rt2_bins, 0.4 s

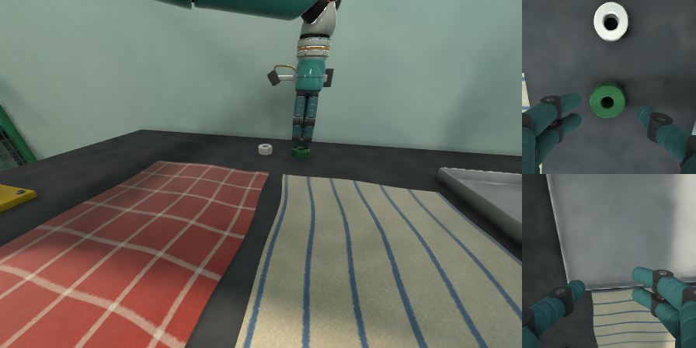R 425 -321 210, 0 -1 -100, -100 2 0, 46, tips 0 -33 145, 12 31 147, -12 31 147. L 591 26 48, 0 1 -100, 100 0 0, 55, tips 0 37 146, 12 -35 147, -12 -36 147. Base. Head 14 29. Camera 187 22 163, 85 22 -48, 24 -97 0

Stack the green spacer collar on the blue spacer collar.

0 128 128 128 128 128 128 160 128 128 128 128 128 128 128 128 128 128 128 121 128 128 128 146 128 127 128 128 129 128 128 129 128 128 128 128 128 128
